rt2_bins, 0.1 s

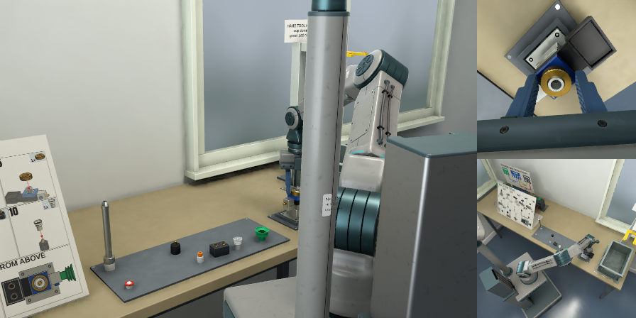R 617 -147 88, 0 0 -100, -30 -95 0, 44. Base. Camera -665 463 610, 91 -30 -29, -31 -95 1

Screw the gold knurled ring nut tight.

0 128 128 128 128 128 128 246 128 128 128
